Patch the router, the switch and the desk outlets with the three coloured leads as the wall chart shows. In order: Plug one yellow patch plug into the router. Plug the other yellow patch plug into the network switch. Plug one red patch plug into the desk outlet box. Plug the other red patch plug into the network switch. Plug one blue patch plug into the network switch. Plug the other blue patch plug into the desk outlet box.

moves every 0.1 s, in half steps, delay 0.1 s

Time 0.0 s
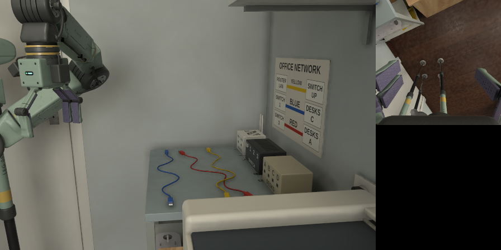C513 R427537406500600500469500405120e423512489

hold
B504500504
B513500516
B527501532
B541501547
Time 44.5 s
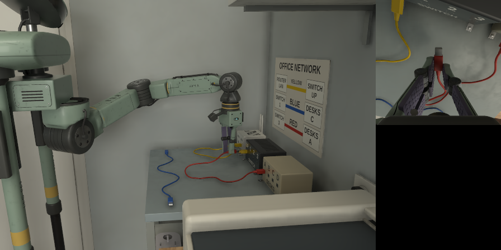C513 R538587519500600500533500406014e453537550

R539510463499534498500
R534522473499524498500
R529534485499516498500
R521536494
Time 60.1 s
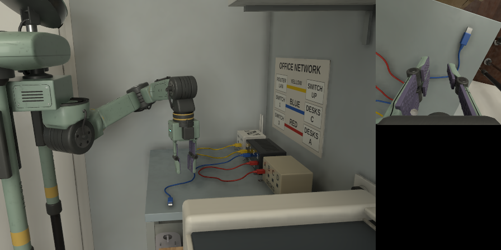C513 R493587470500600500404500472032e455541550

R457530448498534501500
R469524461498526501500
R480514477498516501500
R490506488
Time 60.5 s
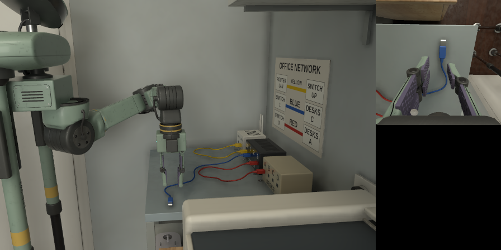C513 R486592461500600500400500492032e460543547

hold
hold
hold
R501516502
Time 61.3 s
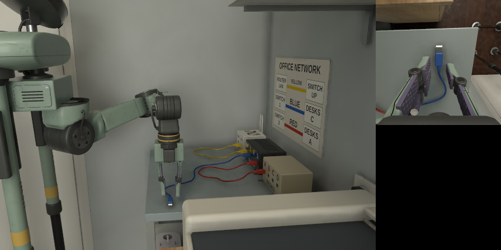C513 R485599460500600500400500495027e461547547

R500526500500500500473
R500514500
hold
hold
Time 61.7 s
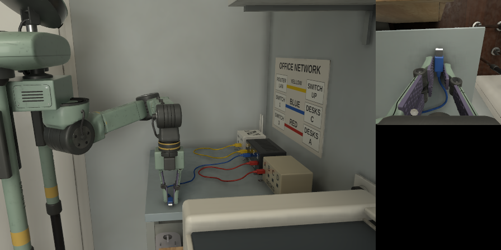C513 R485604460500600500400500495015e461550547

hold
R502484501502498499500
R507466502502494499500e499474498
R518454503500484500500e498464494
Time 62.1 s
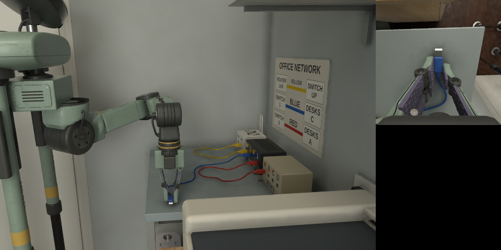C513 R485602460500600500400500494014e461549547

R529454506500472500500
R538454507500464500500
R542454506500460500500
R542460508500460500500
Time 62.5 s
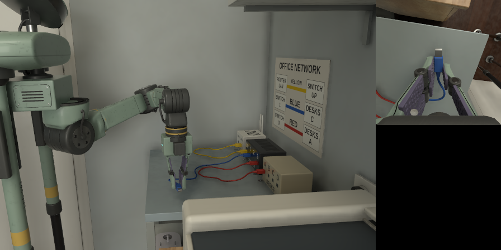C513 R491592461500600500404500474014e461542546

R544466507500460500500
R550478508500460500500
R555490510499460498500e507480488
R560498511499460498500e507484489
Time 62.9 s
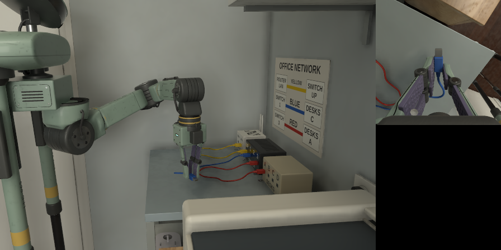C513 R503586463499600500417499444014e462537543

R560500513499460498500e510488486
R560502511500460500500e514492485
R560504511502460499500e516490483
R560502511501460498500e516492483
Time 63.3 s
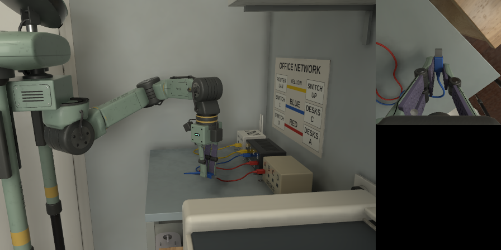C513 R513586465499600500434499425014e464535541

R560502511499460498500e516494483
R560502511499462498500
R560502511500462500500
R560502511501460498500
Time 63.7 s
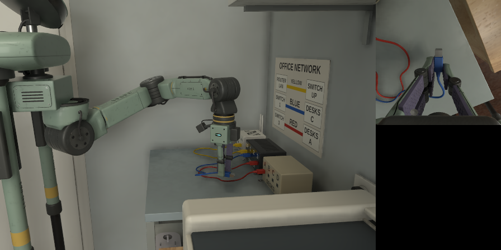C513 R528587468499600500461499408014e469534536

R560502511501460498500
R562502510499460498500e522492475
R562504510500460500500
R558506512499462498500
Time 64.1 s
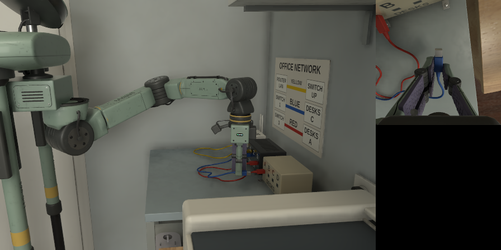C513 R539587470499600500486500401014e473533533

R553510511501466498500
R547522509501476498500
R537534505500484500500
R523536501
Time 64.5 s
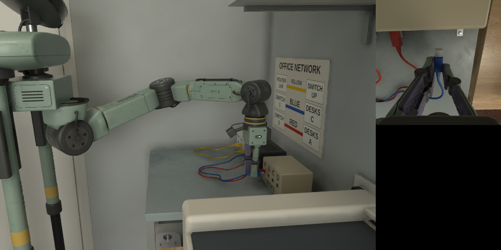C513 R549590472500600500507500400014e478535527

R513530502
R506516500
hold
R500500500
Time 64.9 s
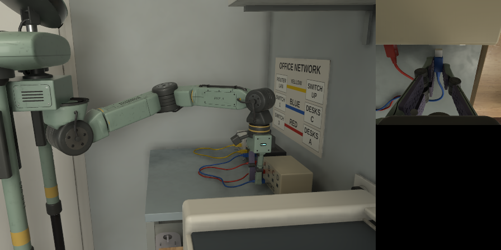C513 R552595472500600500509500400014e480539526

hold
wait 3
R498500499
Re499492498
hold
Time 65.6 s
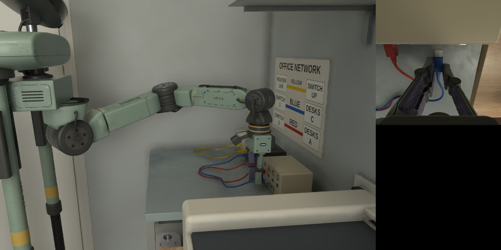C513 R552596472500600500509500400014e479538526

hold
hold
R509500501500498500500
R517500501
R521500502500498500500
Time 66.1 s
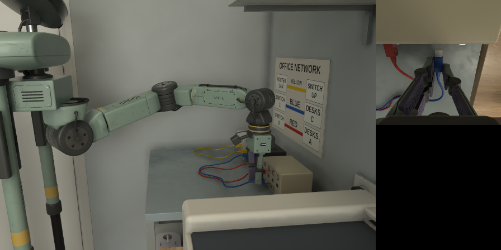C513 R552595472500600500509500400014e480538526

R521500502
R521500502
R521500502
R523500501501498498500
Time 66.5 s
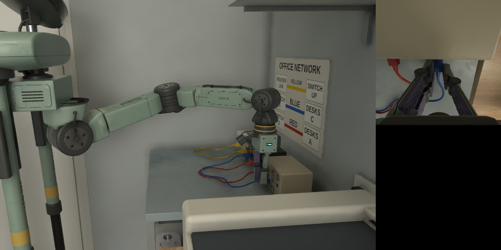C513 R556595473499600500510500400014e482539523

R521500502
R520500502
R511500501
R504500501
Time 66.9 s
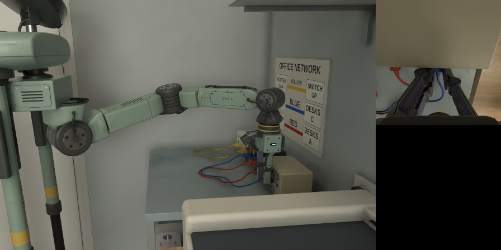C513 R559595473498600500511501401014e483539521

R498500501
R498500501
hold
hold
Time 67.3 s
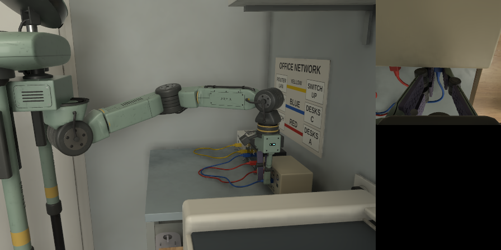C513 R559596473500600500511500401014e483539522

R498500501500500500515
hold
hold
hold
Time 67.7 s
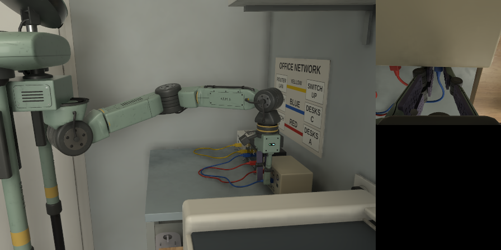C513 R558596473500600500510500401021e483539522

hold
hold
R498492499
R493482498e494484502
R485468498500500500506e489476505
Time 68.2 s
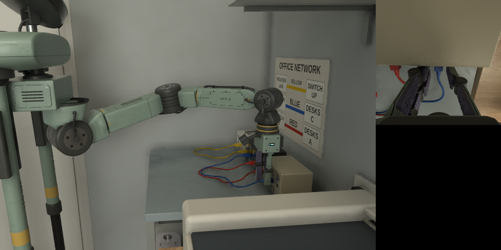C513 R558595473500600500511500401029e483539522

R474454497e483472512
R463450496498500501515e480472517
R458454498
R455458495501500502518
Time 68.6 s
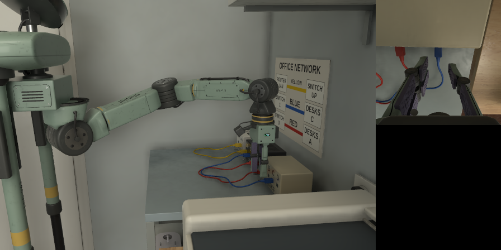C513 R552586472501600500511500401042e478532526

R455458495
R455458495501500502518
R453458497
R455460497498500501516e473472514
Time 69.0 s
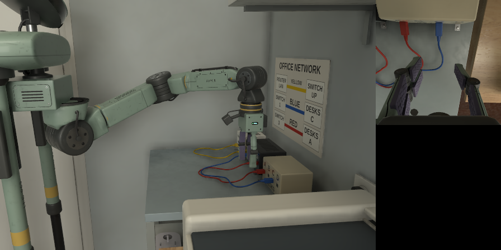C513 R544578471500600500511500401061e475529528

R457462496
R465470496501500502509
R476480497
R487488498
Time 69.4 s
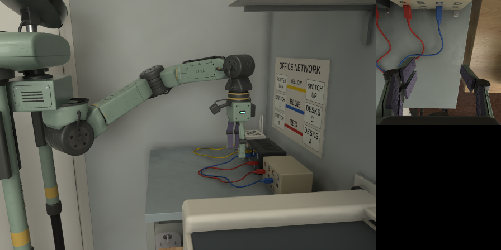C513 R535570470500600500511500401080e469523531

hold
hold
hold
hold
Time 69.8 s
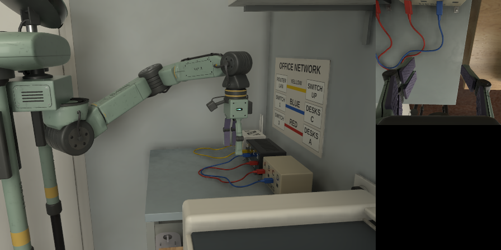C513 R534569470500600500511500401080e469523531

hold
hold
hold
hold
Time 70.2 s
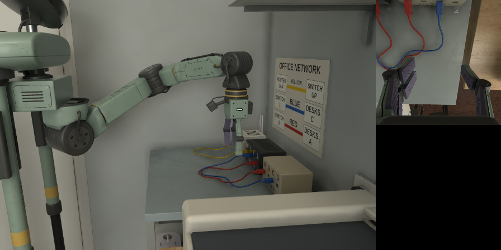C513 R534569470500600500511500401080e469523531

hold
hold
hold
hold
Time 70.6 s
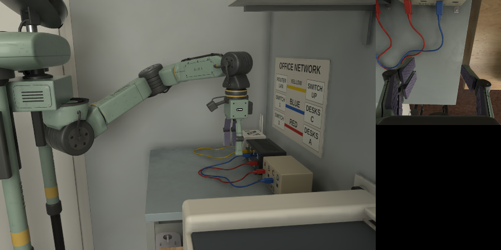C513 R534569470500600500511500401080e469523531

done
